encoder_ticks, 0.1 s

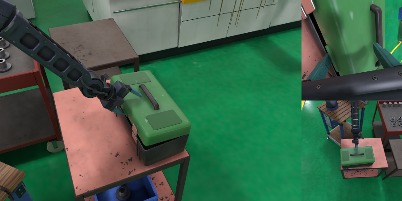R joints -88 50 -22 102 24 -10 96, 467 718 807, 46 52 -73, 48 54 69, 95. Camera 833 8 1579, -26 68 -69, 92 38 2
1043,2622,1795,3209,2319,1938,3145,95

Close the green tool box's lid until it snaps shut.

1041,2630,1808,3236,2322,1886,3151,95
